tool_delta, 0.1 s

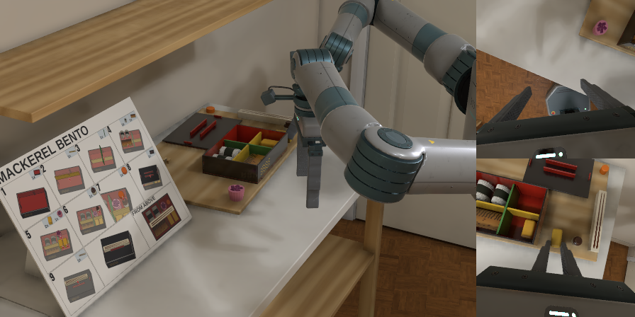R 142 836 1867, -39 91 13, 32 0 95, 26. L 143 755 1411, 0 100 0, -7 0 100, 128. Base. Camera 880, 0 44 90, 100 0 0

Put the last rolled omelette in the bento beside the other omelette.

R508500484500500500496 L500500500500500500500 B500500500
